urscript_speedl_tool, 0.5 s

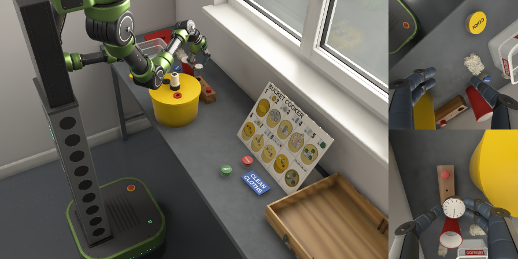R 16 1164 1726, 1 100 0, -86 1 -51, 35, tips 0 -26 144, 12 26 146, -12 26 146. L -267 1235 1771, 27 94 22, 22 -28 93, 65, tips 0 41 145, 12 -40 147, -12 -40 147. Base. Camera 2152, 0 68 73, 100 1 0

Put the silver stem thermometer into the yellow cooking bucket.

speedl(in_tool([0.001, 0.191, -0.118, 0.00, 0.00, -0.21]), a=5) # right
rq_move(213) # right
set_thumb([0.000, 0.000, 0.000]) # right
set_index([0.000, 0.000, 0.000]) # right
set_middle([0.000, 0.000, 0.000]) # right
speedl(in_tool([0.000, 0.000, 0.000, 0.00, 0.00, 0.00]), a=5) # left
rq_move(124) # left
set_thumb([0.000, 0.000, 0.000]) # left
set_index([0.000, 0.000, 0.000]) # left
set_middle([0.000, 0.000, 0.000]) # left
set_base([0.000, 0.000, 0.000])
